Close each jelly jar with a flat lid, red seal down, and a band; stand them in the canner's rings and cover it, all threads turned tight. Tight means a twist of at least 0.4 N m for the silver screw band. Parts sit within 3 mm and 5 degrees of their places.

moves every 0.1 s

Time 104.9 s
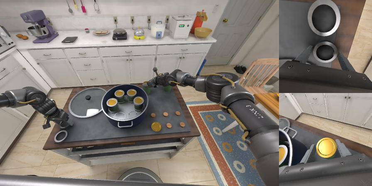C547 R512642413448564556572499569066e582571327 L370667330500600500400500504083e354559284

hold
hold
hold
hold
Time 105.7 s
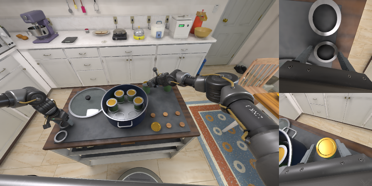C547 R511642413447564556572499569066e581571327 L370667330500600501400500504083e353559284

hold
hold
R501500499500500500515 L500500499500500500460
L500500499500500500460
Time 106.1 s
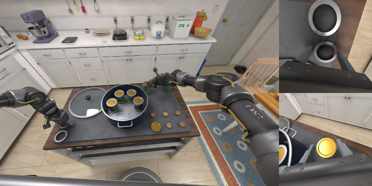C547 R512642413447564556572499569079e581571327 L370667330500600501400500504075e353559284

L500500500500500500460
L500499500500500500490
R499503501502500503500 L500494500500500500490
R499508501507500507500 L501486500500500500490
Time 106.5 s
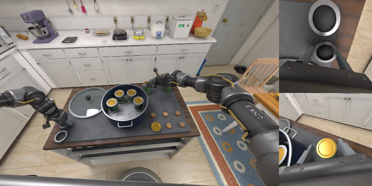C547 R511643413446562557572500569081e582572327 L370665330500600501400500504072e354559284

R500514500511500510500 L502476500500496500500
R500514501513500512500 L504468500500491500500
R500514501513500512500 L507464500499486500500
R499514501513500512500 L509464501499483500500
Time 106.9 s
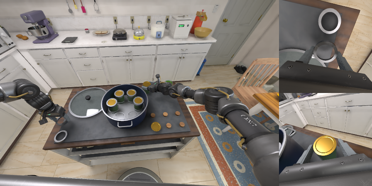C547 R511649413437542566572500569081e584586322 L372653330500600500401500490072e351555281

R499515501514500512500 L512465502499481500500
R499514501514500512500 L516467503500481500500
R500511500510500510500 L519468503500481500500
R500506499505500505500 L520468502499481500500e504484507
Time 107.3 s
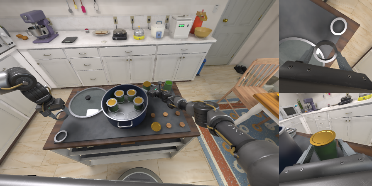C547 R511654414432522570572500569081e577602315 L378639331500600501407500463072e351550281

R501501500 L519470502499483500500e506480509
L518473502500484500500e507478508
L513480502500488500500e505485506
L507490501e503492503
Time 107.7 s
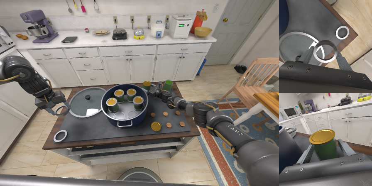C547 R511654414432521571572500569081e576603315 L384629332500600500416500446072e353542283

hold
hold
hold
R501500500500500500460
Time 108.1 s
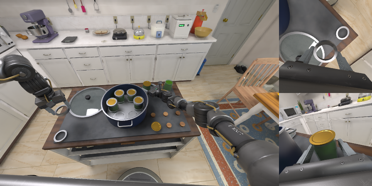C547 R511653414432521571572500569081e577602315 L385628332500600500416500446072e354541284

R501500499500500500460
R500500499500500500460
R500500500500500500490
R500498500500500500490 L500500500500496500500
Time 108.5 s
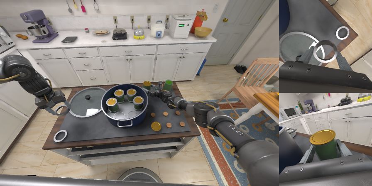C547 R511653414432521571572500569068e577602315 L385628332500600500416500446072e354541284

R501491499500500500490 L500500500500476500500e501496501
R503482497 L502499500500458500500
R507468493 L514494501500461500500e506492508
R511459487501501501500 L527489502500475500500
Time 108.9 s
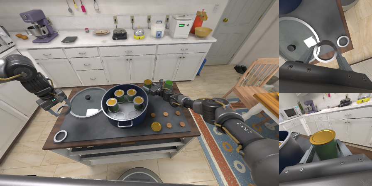C547 R513645411433522571573500569068e585597316 L388627333500600500449500414072e355540285

R514452485501502501500 L538484505500482500500e517484522
R515450483501504501500 L543483506500481500500e521481525
R513451480501505500500 L544483506500481500500e524480526
R509455474500505500500 L543484505500480500500e526484526
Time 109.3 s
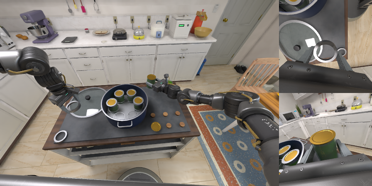C547 R518627404438521575577499564068e603585316 L405621335500600500473500404072e362533295

R503463465500505501500 L543483506500480500500e527481524
R497473457501505501500e523489491 L544482506500480500500e531477523
R491485452501505501500 L544482506500481500500e532479522
R487493451501505501500 L544483506500481500500e532483521
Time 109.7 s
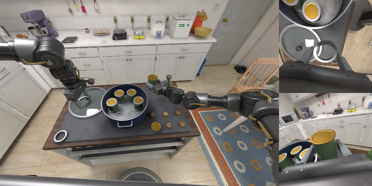C547 R518618390443521579581500559068e614579313 L421615338499600500497500400072e375524305

R485498449500505500500 L544484506500480499500e532487520
R484499450500505500500 L544483506500480499500e534486519
R483499450501505501500 L544483506500480499500e538478515
R484500451501505501500 L544483506500480500500e540479514
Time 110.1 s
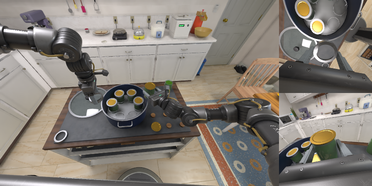C547 R512618366449521584586500552068e613588309 L441607342500600500528500404072e389518313

R488500458501505501500 L544483506500480500500e538485513
R490499468500504500500 L545482506500480500500e537491513
R493500482 L544484506501480500500e538491511
L544486506501481500500e539490509
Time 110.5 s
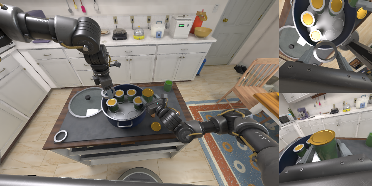C547 R509618356453521586588500548068e606602306 L459601345500600500554500416072e405512319

R499499500501500501500 L545487507500481500500e543485505
L546489507500480500500e544488504
L546491506500480500500e543495505
L547493506501481499500e543500506
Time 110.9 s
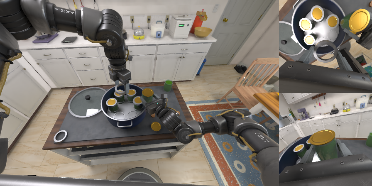C547 R509618356453521586588500548068e605602306 L478596348499600499575500434072e423508321

L546496507501481499500
L546499507500481500500
L547500506500480500500
L547501506501481500500
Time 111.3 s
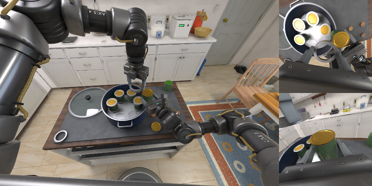C547 R509618356453521586588500548068e605603305 L497596351500600499591500458072e442511323

L543501505501483500500
L536502504500485500500
L524503503500491499500
L512506502
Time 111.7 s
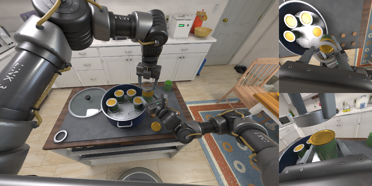C547 R509618356453521586588500548068e605603305 L510597353500600499596500474072e457515323

L503505501
L500504500501500500500
hold
hold
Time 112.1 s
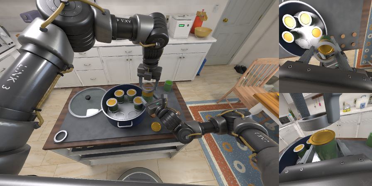C547 R509618356453521586588500548068e605602305 L510599354500600500597500474072e458516323

hold
hold
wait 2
R500499499 L500510499e500503501
L501520498
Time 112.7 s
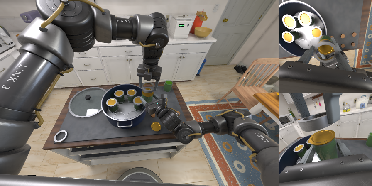C547 R509618356453521586588500548068e605603305 L510599354500600500596500474072e458517323

L501523498
L500518499
L499510500
L499504499
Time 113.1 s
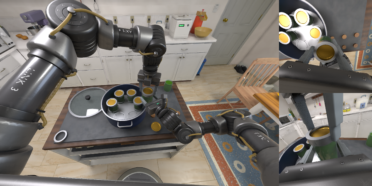C547 R509618355453521586588500548068e605603305 L511607353500600500596500474072e458521325

hold
hold
hold
L500502500
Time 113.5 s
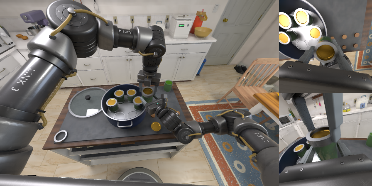C547 R509618356453521586588500548068e605603305 L511608353500600500596500474072e458521325

R500498500501499500500 L500505500500504500500
R499497499501492500500 L500504500500523500500
R498497499501485500500 L500502500500543500500
R498496498501481500500 L500501500500555500500e505485493
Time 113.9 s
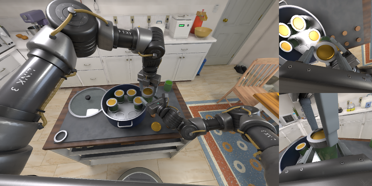C547 R509618356445521581583500556068e611595307 L511609354500600500585500447072e458520325

R499497497501480501500 L501502499499558501500
R499496497501480501500 L500501499500559501500
R499497497501480500500 L500501499500559500500
R498497497501480500500 L499501499499559500500
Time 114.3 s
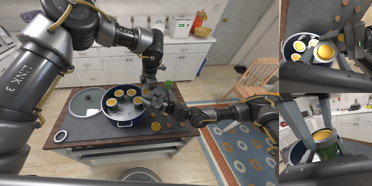C547 R508618355425521563564500577068e620580308 L510609353500600500520500402072e460515322

R498497498500480500500 L499501500499559500500e505495496
R499497498501481501500 L500500500500558501500e503499499
R500497498501481500500 L501500500500559500500
R500497497501481500500 L500501499500558500500e501500500
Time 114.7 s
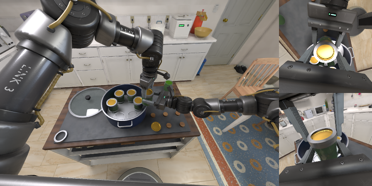C547 R508618354412520543543500590068e622573309 L511609353500600500450500413072e461513321

R499497497500481500500 L500501499500558500500e501501500
R499498497500481500500 L499501500500558501500e501503501
R499497498500481501500 L499500500500558500500e501502501
R499498497500480500500 L499501500500558500500e500502501
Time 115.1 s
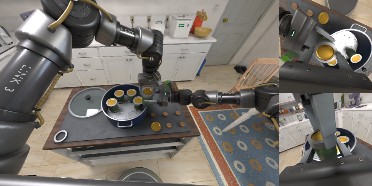C547 R508618354403521514514500599068e619568312 L511609353500600500401500487072e461513321

R500498497500481500500 L500501500500558500500e500501500
R500497497500481500500 L500500500500558500500e500502501
R500497497500481501500 L500500500500558500500
R500498497500480501500 L499500500500558500500e501498499
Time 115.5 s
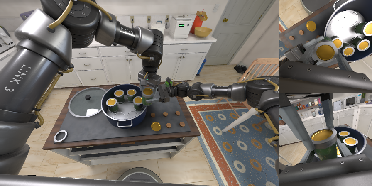C547 R508617353403521487487500599068e612566317 L511609353500600500422500563072e462513321

R500498497500480500500 L499501500500558500500e499501501
R500498497500481500500 L499501500500557500500e497504503
R499498497500481500500 L499501500500558500500e499502501
R500498497500481500500 L499501500500558500500e500501500
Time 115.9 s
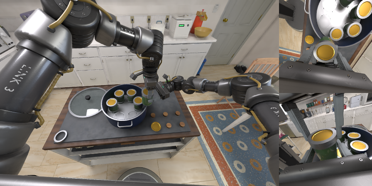C547 R508617352410521461460500592068e601567322 L511609353500600500493500600072e462513321

R501498497500480500500 L500500499500558500500e501500500
R501498497500481500500 L500500499500558500500e500501501
R500498497500481500500 L499500500500558500500e501500500
R500499498500481500500 L499501500499558500500
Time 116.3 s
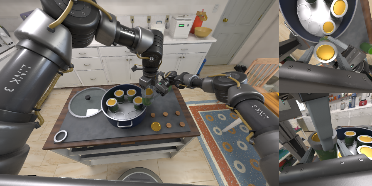C547 R508617351424521438437499577068e586570326 L511609353500600500568500573072e461513321

R501498497500482500500 L499501500500554500500
R501498497500488500500 L499500499500536500500
R500498498
hold
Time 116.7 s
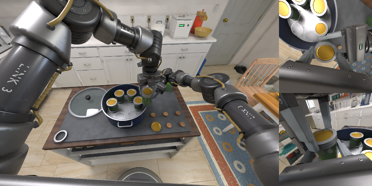C547 R509617351433522429427499568068e577573327 L511609354500600500594500534072e463510319

hold
hold
R500499497499496500523
hold
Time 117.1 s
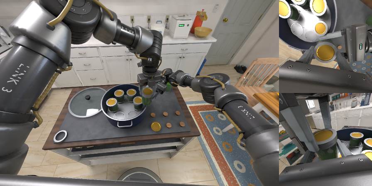C547 R508617351433521429427499568068e576573327 L510609354500600500594500534072e463510319

hold
hold
R500500499500498499500 L500497500500500500500
L500498500
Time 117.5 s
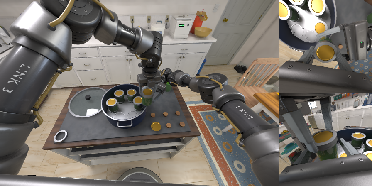C547 R509617351436521426425500566091e574573327 L510609353500600500596500530072e463510319

R505500504 L500498500
R513500513
R518501519501504499500 L495498498500496500500
R518502518503511498500 L485498496500489500500
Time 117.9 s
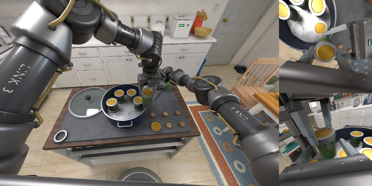C547 R512617355436521426424500565091e571576327 L510609353500600500595500530072e463510319

R518506511504517496500 L477498494500483500500
R516510501504519495500 L474498492500481500500
R512514491504519495500 L474496491500480500500
R508516484504519495500 L473496492500480500500
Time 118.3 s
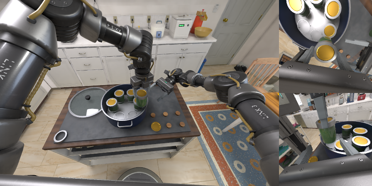C547 R519621357421530446443500582091e591568325 L500609350500600500584500554072e452509321

R505516481503519494500 L473497492500480500500
R504516480502520494500 L472499492500480500500
R503515480502519494500e540485482 L472499493500481500500
R504515480502519493500e538493480 L474498493500481500500
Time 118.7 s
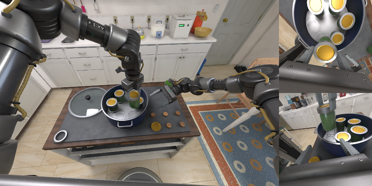C547 R521627350412538470468500595091e609559320 L489609347500600500565500576072e440508322

R504516480502518493500e536502478 L474498492499480501500
R504516480501518493500e533508477 L474498492500480500500
R504516480501518493500e531512476 L473498492500481500500
R504517481500519493500e525511479 L472499492500481500500
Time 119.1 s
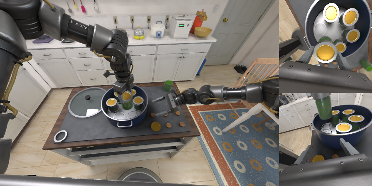C547 R522634342412547494493500600091e623562311 L478609344500600500542500591072e429508322

R504517482500519493500e519508483 L473500493500480500500
R504517483500519494500e513509487 L475504493500480500500
R503518483499519494500e512516486 L477509493499481500500
R503519483498519494500e510523485 L480514494500481501500
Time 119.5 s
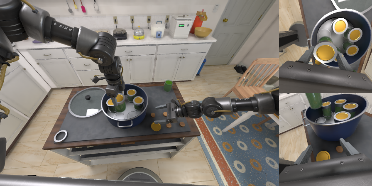C547 R524641334418555517520500598091e629566305 L468611341500600500515500599072e419510321

R504519485498518494500e505524488 L485519496500480501500
R504521486498518494500 L491524497500480500500
R503522489498517494500 L496524499500480500500
R502523492498514495500 L498525499500481500500
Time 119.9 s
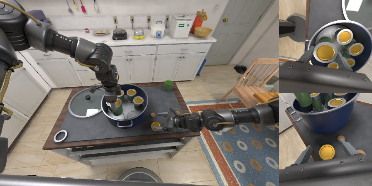C547 R525650329429562535544500590091e630576301 L464621340500600500487500599072e415517324

R501519495498510497500 L500526499500482500500
R501509498 L500525499500486500500
L500518499500490500500
L500508499
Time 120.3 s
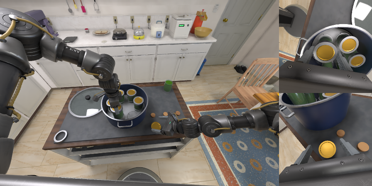C547 R526655328434564540552500585091e629581300 L463631340500600499466501594072e416526327

hold
hold
hold
hold
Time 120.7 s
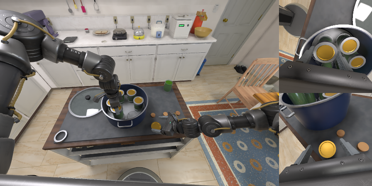C547 R526655328434564540552500586091e629580300 L464632340500600499465500594072e415526327

R499509500500500500488 L500506500500492500500
R498517500 L500513500501485500500
R498519500 L500518500501481500500
R499515500 L500517500500482500500e502514504
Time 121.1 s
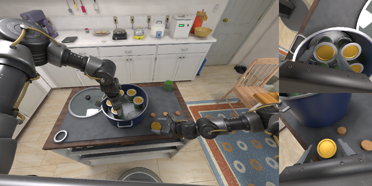C547 R525661328434564540552500586079e628584300 L464638340500600500447500585072e416530328

R500508500501500500500 L500516499500487500500e501512503
L500514499500493500500e503512503
L500508499e501506501
L500501500
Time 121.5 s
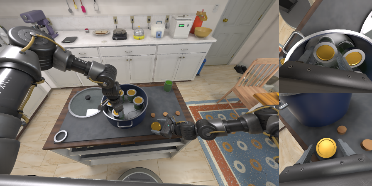C547 R525662328434564540552500586079e627586299 L464642340500600500439500579072e416535329

hold
R500500500
hold
R500500499500500500484 L500500499500500500511
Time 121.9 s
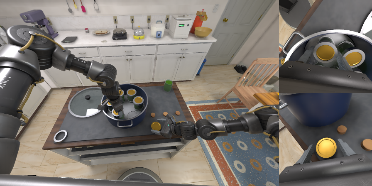C547 R525662328434564540552500586079e627586300 L463642340500600500439500579072e416535329

hold
hold
L500500500
hold
R500500500500500500496
